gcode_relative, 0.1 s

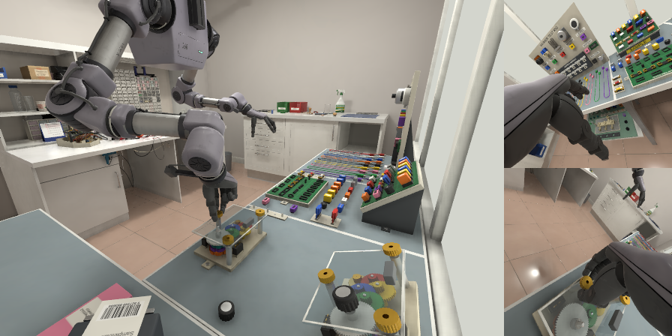R 285 -359 86, 1 -1 -100, -11 99 -1, 26, tips 15 27 125, 22 67 125, 5 68 125, -11 40 66, -27 38 59. L 289 320 189, 24 0 -97, -97 0 -24, 96, tips 15 12 123, 26 -105 124, 5 -106 125, -16 -106 122, -40 -102 103. Base. Camera 504 -867 391, -22 92 -31, 97 22 -1

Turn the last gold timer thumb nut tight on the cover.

T1 G91 G1 X0.5 Y0.8 Z0.0 A0.3 B0.2 C7.5 S17.4
T1 M100 (index) -0.1 -1.0 0.0
T1 M100 (middle) 0.0 -2.0 0.0
